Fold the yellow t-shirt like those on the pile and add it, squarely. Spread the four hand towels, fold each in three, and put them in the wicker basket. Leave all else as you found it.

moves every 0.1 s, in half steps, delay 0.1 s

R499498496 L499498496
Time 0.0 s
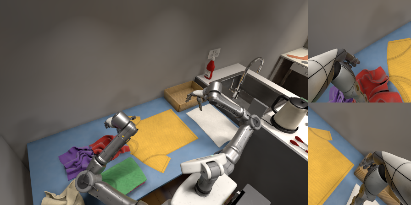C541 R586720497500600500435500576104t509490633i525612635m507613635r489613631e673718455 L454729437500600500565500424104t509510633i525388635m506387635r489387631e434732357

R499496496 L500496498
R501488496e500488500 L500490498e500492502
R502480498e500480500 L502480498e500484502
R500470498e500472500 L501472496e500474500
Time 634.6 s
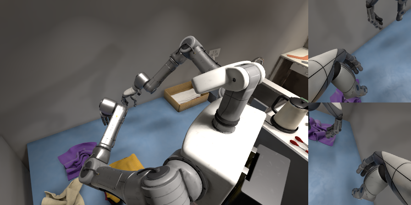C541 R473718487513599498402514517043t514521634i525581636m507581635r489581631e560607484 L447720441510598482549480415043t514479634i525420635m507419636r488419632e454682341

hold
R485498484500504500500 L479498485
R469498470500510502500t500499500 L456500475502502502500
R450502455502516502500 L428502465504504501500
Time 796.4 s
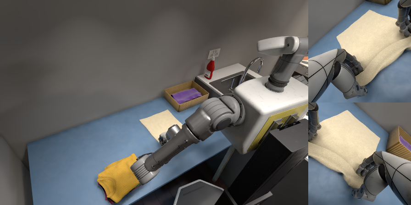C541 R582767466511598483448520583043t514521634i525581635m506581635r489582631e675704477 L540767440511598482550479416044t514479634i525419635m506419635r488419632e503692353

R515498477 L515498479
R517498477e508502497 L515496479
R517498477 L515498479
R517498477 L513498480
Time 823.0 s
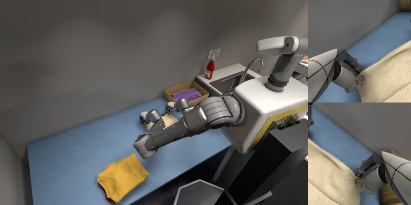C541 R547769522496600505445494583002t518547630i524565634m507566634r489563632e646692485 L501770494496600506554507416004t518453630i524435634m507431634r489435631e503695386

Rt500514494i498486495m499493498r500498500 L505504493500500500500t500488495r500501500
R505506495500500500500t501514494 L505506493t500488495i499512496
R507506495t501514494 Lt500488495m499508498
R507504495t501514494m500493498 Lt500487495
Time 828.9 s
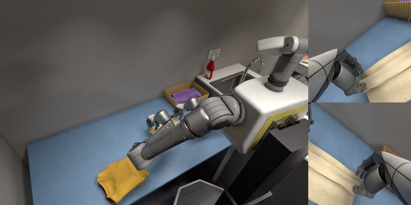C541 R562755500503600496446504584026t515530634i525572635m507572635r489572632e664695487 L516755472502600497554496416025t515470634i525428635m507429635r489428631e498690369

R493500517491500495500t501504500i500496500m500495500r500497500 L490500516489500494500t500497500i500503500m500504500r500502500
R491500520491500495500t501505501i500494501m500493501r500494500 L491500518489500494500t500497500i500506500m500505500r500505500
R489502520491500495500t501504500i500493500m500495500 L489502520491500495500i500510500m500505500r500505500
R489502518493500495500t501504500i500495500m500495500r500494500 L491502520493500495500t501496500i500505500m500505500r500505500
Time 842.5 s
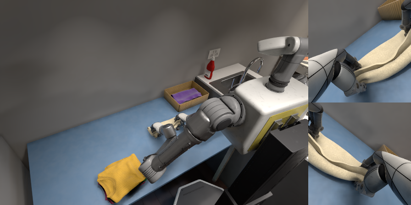C541 R564769492491599514448484584011t518542631i524569634m507571634r489571631e657687494 L523769469492599514551516415022t516467633i524430634m506428634r489428631e512701360

R502504502t500514495i499489497m500495499 L500502500t501482493m500505499r500502500
R500502502t500514495 L500504500t501484494i499511497m500505499r500502500
R501504504t500515494i499489497m500495499r500498500 L500504502t501484494
R501504504t501515494i499488496m500494499r500497500 L499504504t501483493i499511497m500506499r500502500
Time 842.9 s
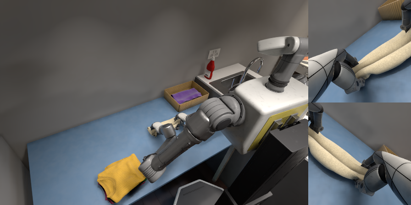C541 R564769493491599514448484584008t518545630i524567634m507570634r489569631e656687494 L523769470492599514551517415010t517458631i524433633m506430633r489431631e511701360

R501504504t501516494 L499504504t501482493i499512497m500506499r500503500
R499504506t501516494 L499504504t501482493m500506499
Rt501516493i499487496m499494498 L498506502t501482493m500506499
R501502504t501516493 Lt501480492i499512496m500507498r500502500
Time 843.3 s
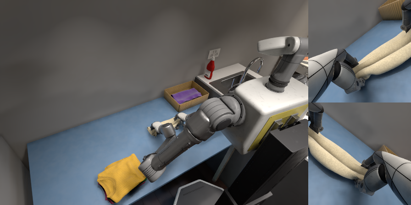C541 R563769493491599514448484584007t518545631i524567634m507569634r489566631e656686494 L522769471492599514551517415009t517458632i524434634m506432634r489434631e511701361

Rt501516493r500499500 L500506500t502480492
R500504502t501516493m500493498 Lt502480492i498512496
Rt501517493r500499500 Lt502480492
R502506502t501517493 Lt502480492i498513496r500501500
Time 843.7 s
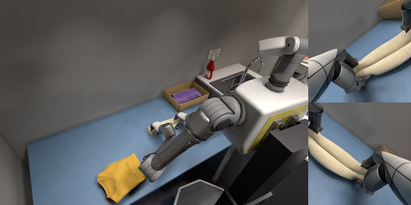C541 R563768494491599514448484584007t518545631i525567634m506569634r489566631e656686494 L522769471492599515551517415009t517458632i524434634m506432634r489435632e511701361

Rt501517493i498487496r500499500 L500506500t502480491m500507498
Rt501517493 Lt502479491
Rt501517493 Lt502479491r500502500
Rt501518492i499486495m500493498r500498500 Lt502479491
Rt501518492 Lt502479491i499513495m500507498
Rt501518492 Lt502479491
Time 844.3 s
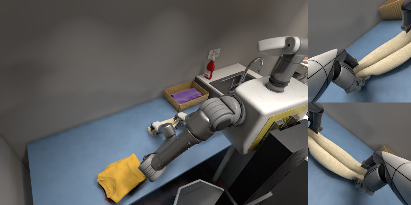C541 R563768494491599514448484584007t518544631i525566635m506568634r489565632e656686494 L522769471492599515551517415009t517458632i524435635m506433634r489436632e511701362

R502502502t501518493 L502504498t502479491
R502492502t501518493 L502494500t502479491
R500480502t501518493 L500482500t502478491
R501470504t501518492m500492497 L500470502t502479491
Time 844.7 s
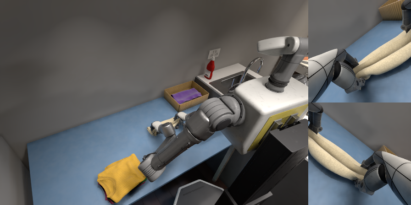C541 R563767494492599514448484584007t518545631i525567635m507569635r489564632e656686495 L522768471492599514551516415009t517458632i524435634m507433635r489436632e511701361

R501462504t501519492 L500462502t502479491m499508497
R499460504t501519492i498485495e497478517 L500458502t502479491i499514495
R497460505t501518492m499492497e493476517 L501460504t502479491
R497462505500500498500t501518492r500499500 L499462506498500500500t502479491
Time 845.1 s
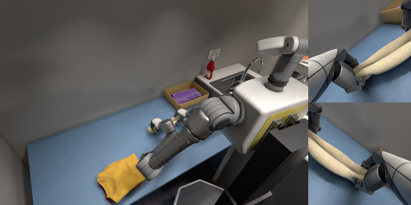C541 R562759495492599514449484584007t518545632i525567635m507569635r489564632e657682499 L521759472492599514551516415008t517458632i525435635m506433635r489437632e508698362

R497462507498500498500t501519492 L497462507t502478491
R497462509496500499500t501519492 L497462507498500498500t502478491r500501499e478484516
R497462509495500497500t501519492r500499499 L499462506495500497500t502478491e476482518
R495462509495500497500t501519491m500491497 L499462506493500497500t502478491e479484522
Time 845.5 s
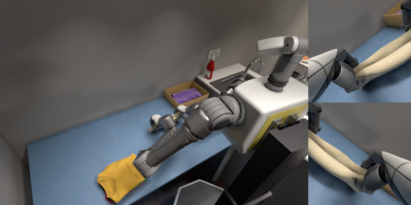C541 R561752497493599511449486585007t518545632i525566635m506569635r489564632e657679501 L520753473493599512551514415008t517458632i525435635m506433635r489437632e505696363

R495462509495500497500t501519491 L497460507494500499500t502478491r500501500e479484522
R496462511495500497500t501519491 L497462509493500497500t502478490e479482523
R496464511495500497500t502520491r500499500 L497464509493500497500t502478490m500509497r500502500e481482523
R497472509493500497500t502520491 L499470506495500497500t502478490e485486519
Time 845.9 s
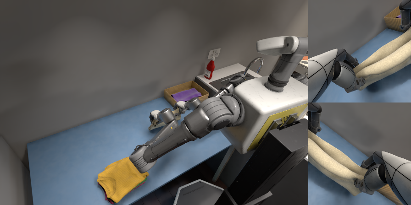C541 R560745499496600508448491585007t518544632i525566635m506568635r489563631e656673504 L519745475496600508552509415008t517458633i525435635m506433635r489437632e501692367

R499478504t502520491 L501478504496500499500t502478490
Rt502520491i498485495 L502488502t502478490i498515495
R502494500t502520491 Lt502478490
R502498500t502520491 Lt502477490
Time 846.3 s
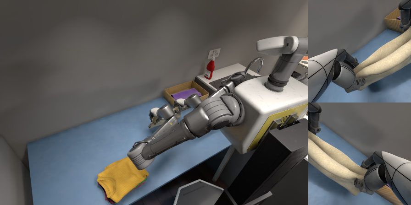C541 R559741500497600506448493585007t518544632i525566635m506568635r489563631e655670506 L519741476496600505552507415008t517458633i525435635m506433635r489438632e498690370

Rt502520491r500499500 Lt502477490m500509497
Rt502521491 Lt502477490
Rt502521491 Lt502477490r500502500
Rt502521491i498485494m500491497 Lt502476490
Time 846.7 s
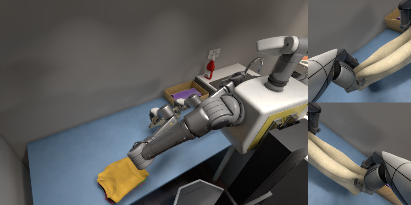C541 R559741500497600506448493585007t518544632i525566635m506568635r489563631e655670506 L519741476496600505552507415008t517458633i525435635m506434635r489438632e498690370

Rt502521491 Lt502476490
Rt502521491i498484494r500499500 Lt502476490i497515495
Rt502521491 Lt502476490
Rt502521491 Lt502476489
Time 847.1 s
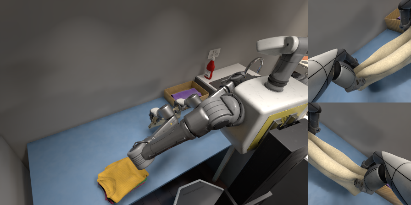C541 R559741500497600506448493585006t518544632i524566635m507568635r489563632e655670506 L519741476496600506552507415008t517458633i525435635m506434635r489439632e498690370

Rt502521491 Lt502476489i498516494m500509496
Rt502521490r500499500 Lt502475489
R504496499t502521490 L504496499t502475489
R513484506t502521490 L511484506t502475489
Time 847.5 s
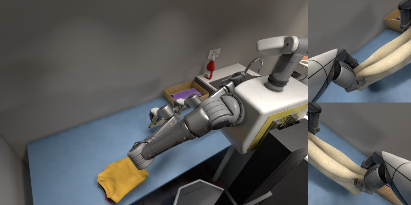C541 R559741500497600506448493585006t518544632i524566635m507568635r489562632e655670506 L519741476496600506552507415008t517458633i524435635m507434635r489439632e498690370

R525470514498498498500t502521491 L522470513500502498500t503475489
R538456524498496498500t502521491e535460529 L538452522t503475489
R548444533498496498500t502521491e546448535 L547442531498504498500t503475489
R553442538498496498500t502521490e554448532 L553440538t503475489
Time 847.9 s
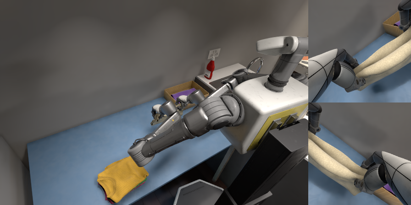C541 R566733505497600505446495584006t518544632i524566635m507568635r489562632e663663512 L526733480498600505550506414008t517458633i524435635m507434635r489439632e499691377

R551446541498496498500t502521490e557450527 L553446540496504501500t503475489m499509497
R551456541498496498500t502521490e558454523 L553454540496504501500t503475489
R553466542498496498500t502521491e560456519 L553464542498506498500t503475489
R556474544498496498500t502521491 L556472546498506498500t503475489m500509496r500501499
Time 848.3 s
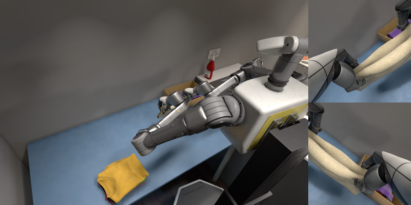C541 R575724513498600503444496583006t518544632i524566635m507568635r489562632e672656516 L535724488498600503548504413007t517458633i524436635m506434635r489439632e501692389

R558480548498496498500t502521491 L558478548498506498500t503475489
R561484551498496498500t502521490 L561482551498506498500t503475489e532502576
R561484555498496498500t502521490 L561484553500506498500t503475489r500501500e533498578
R562486559498496500500t502521490 L562486557500506500500t503475489e537496579
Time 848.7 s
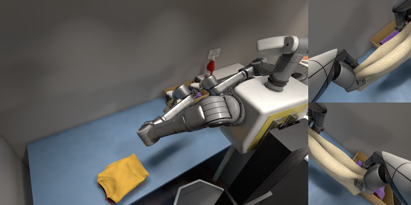C541 R589720525499600502442498581006t518544632i524566635m507568635r489562632e689646518 L549720501500600502544502410007t517458633i524436635m506435635r489440631e508693408

R560488559498496500500t502521490 L562488559498508500500t503475489
R560488561498496498500t502521491e554462496 L561486563498508498500t503475489
R559488564498496498500t502521491e546458497 L558488562500508498500t503475489
R555490566500496500500t502521491e540462496 L552490563500506500500t503475489
